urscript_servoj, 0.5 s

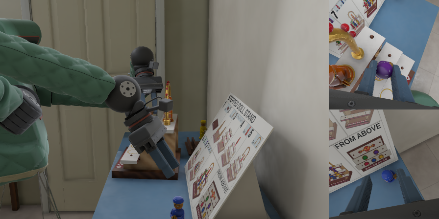R joints 41 136 -56 124 -90 41 47, 410 -800 166, 44 -34 -83, -61 -80 0, 44. L joints 81 -9 -63 100 -99 84 7, 497 -432 220, -8 -56 -82, -99 14 0, 25. Torso joints 452. Camera 119 -1446 468, 38 90 -22, 92 -39 -1
servoj([0.7083, 2.3705, -0.9737, 2.1704, -1.5774, 0.7216, 0.8235]) # right
rq_move(153) # right
servoj([1.4180, -0.1615, -1.1068, 1.7484, -1.7311, 1.4745, 0.1186]) # left
rq_move(197) # left
set_torso([0.452])

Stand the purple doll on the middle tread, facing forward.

servoj([1.4096, -0.1585, -1.1263, 1.7499, -1.7356, 1.4748, 0.1177]) # left
rq_move(210) # left
